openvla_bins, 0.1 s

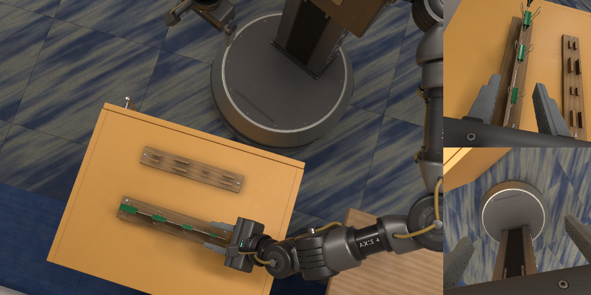R -29 -272 1082, 0 18 98, -76 -64 12, 110. L -20 206 1158, -73 -10 67, 29 -94 18, 40. Camera 1321, 0 -18 -98

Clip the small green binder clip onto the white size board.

128 128 128 128 128 128 255 128 128 128 128 128 128 107
